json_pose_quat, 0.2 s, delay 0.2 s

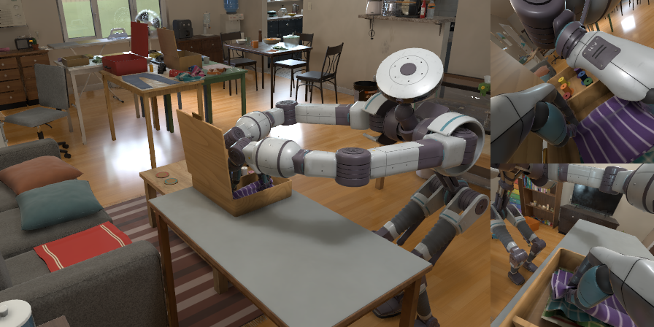R 661 -293 48, -29 -6 -96, -21 98 0, 0, tips 22 47 154, 30 63 155, 6 59 154. L 833 -274 65, 2 1 -100, -20 98 0, 0, tips 21 -55 150, 30 -67 153, 6 -67 153. Base. Camera 1440 1294 915, -36 -84 -40, -91 41 -3
{"right": {"position": [0.661, -0.293, 0.048], "rotation": [0.149, 0.102, -0.983, 0.017], "gripper": 0.000, "thumb": [0.022, 0.047, 0.154], "index": [0.030, 0.063, 0.155], "middle": [0.006, 0.059, 0.154]}, "left": {"position": [0.833, -0.274, 0.065], "rotation": [0.009, -0.101, 0.995, 0.003], "gripper": 0.000, "thumb": [0.021, -0.055, 0.150], "index": [0.030, -0.067, 0.153], "middle": [0.006, -0.067, 0.153]}, "base": [0.000, 0.000, 0.000]}

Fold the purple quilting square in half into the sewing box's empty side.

{"right": {"position": [0.662, -0.294, 0.050], "thumb": [0.022, 0.045, 0.153], "index": [0.030, 0.070, 0.154], "middle": [0.006, 0.071, 0.154]}, "left": {"position": [0.833, -0.274, 0.067], "gripper": 0.008, "thumb": [0.022, -0.043, 0.153], "index": [0.030, -0.073, 0.154], "middle": [0.006, -0.073, 0.154]}}
